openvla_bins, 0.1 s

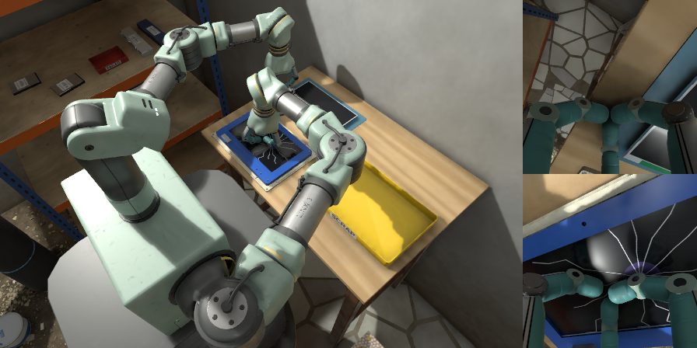R 6 -102 1072, -1 47 88, -23 86 -46, 10, tips 0 -16 129, 8 3 124, -13 7 128. L 65 -292 1204, 7 57 82, 99 -16 2, 4, tips 0 10 132, 9 -5 133, -9 -4 132. Base. Camera 1644, -8 -57 -82

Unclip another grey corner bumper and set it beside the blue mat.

128 128 128 128 128 128 38 128 128 128 128 128 128 128 128 128 128 128 128 128 128 128 0 128 129 129 129 128 129 128 128 129 128 128 128
